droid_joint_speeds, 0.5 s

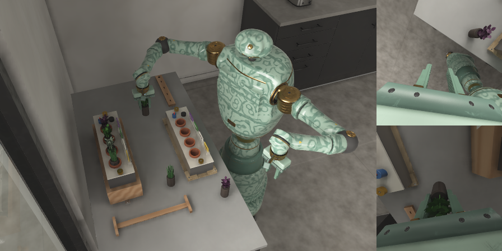R joints 85 66 -82 103 -130 109 -68, 457 -371 145, 0 -1 -100, 94 -35 0, 39. L joints 82 90 -62 126 144 -128 -100, 330 408 242, -1 1 -100, -5 -100 -1, 38. Torso joints 353. Base. Camera 1163 839 1438, -44 -53 -72, -77 64 0

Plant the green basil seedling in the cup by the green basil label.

[0.09, -0.32, 0.06, 0.43, -0.07, 0.26, 0.60, 0.74, 0.00, 0.00, 0.00, 0.00, 0.00, 0.00, 0.00, 0.66, 0.000, 0.000, 0.000, 0.000]
